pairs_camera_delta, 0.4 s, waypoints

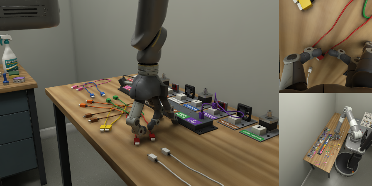R 22 113 820, -1 96 28, 61 -22 76, 18, tips 0 -22 158, 30 119 162, 0 19 160, -30 115 166. Base. Camera 378, -1 -95 -31

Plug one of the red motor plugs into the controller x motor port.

position x=-1 y=-52 z=-16 rotation rx=-0.5 ry=-0.3 rz=+0.6 grip=+1 thumb thumb_x=+0 thumb_y=+0 thumb_z=+0 index index_x=+0 index_y=+0 index_z=+0 middle middle_x=+0 middle_y=+0 middle_z=+0 ring ring_x=+0 ring_y=+8 ring_z=-7 | base forward=+0 left=+0 turn_left=+0.0
